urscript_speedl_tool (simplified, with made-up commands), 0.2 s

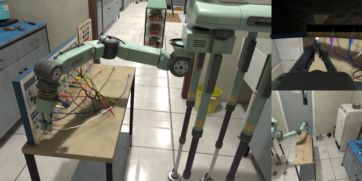R -325 555 677, -17 99 2, 10 0 100, 10. Base. Camera 1410, 2 49 87, 100 -4 0

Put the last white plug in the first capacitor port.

speedl(in_tool([0.023, -0.003, 0.004, 0.00, 0.00, 0.00]), a=5)
rq_move(254)
set_base([0.000, 0.000, 0.00])
